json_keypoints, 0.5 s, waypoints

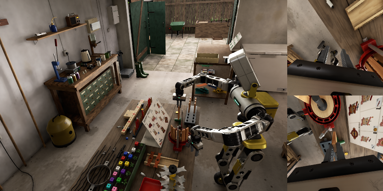R 479 -268 1026, 0 0 -100, 96 -28 0, 11. L 421 169 914, -1 0 -100, 46 -89 0, 38. Base. Camera 676 1101 1966, 7 -86 -51, -100 -4 -7
{"right": {"points": [479.0, -268.6, 1146.0, 464.4, -263.9, 1026.0, 494.0, -272.4, 1026.0]}, "left": {"points": [422.2, 169.2, 1034.5, 435.0, 143.2, 914.4, 407.9, 194.9, 914.5]}, "base": [0.0, 0.0, 0.000]}

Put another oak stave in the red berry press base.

{"right": {"points": [553.5, -150.5, 1121.6, 544.8, -147.3, 1001.5, 564.0, -152.8, 1001.7]}}
